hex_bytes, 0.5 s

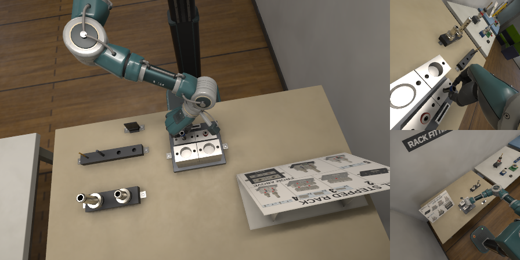R -85 762 296, 3 100 8, -91 6 -41, 6, tips 15 32 124, 15 61 125, 7 45 62, -10 43 56, -22 42 51. Base. Camera 869, -5 93 37, 100 5 0

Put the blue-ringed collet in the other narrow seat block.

7F080F85A7C47AD809FFF800800800800800800800800800800800800800800800800800800
